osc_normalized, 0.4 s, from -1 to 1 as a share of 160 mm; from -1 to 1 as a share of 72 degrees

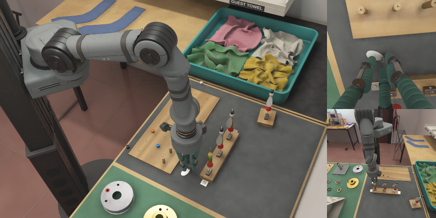R 389 -355 833, 0 0 -100, 20 98 0, 22. Base. Camera 185 -996 1908, 14 64 -75, 95 -31 -9

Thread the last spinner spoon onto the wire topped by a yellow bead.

[-0.012, -0.002, -0.048, 0.000, 0.000, 0.000, 0.65, 0.000, 0.000, 0.000]
